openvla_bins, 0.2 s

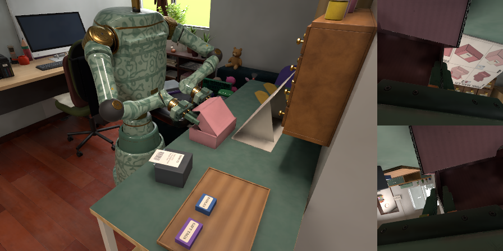R 43 -20 1041, 79 52 -31, 56 -43 71, 13. L 152 -101 1177, 80 52 -30, 55 -42 72, 2. Base. Camera 629, 2 -86 -52

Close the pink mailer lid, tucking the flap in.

120 123 131 128 128 128 30 128 128 128 128 128 128 0 128 128 128
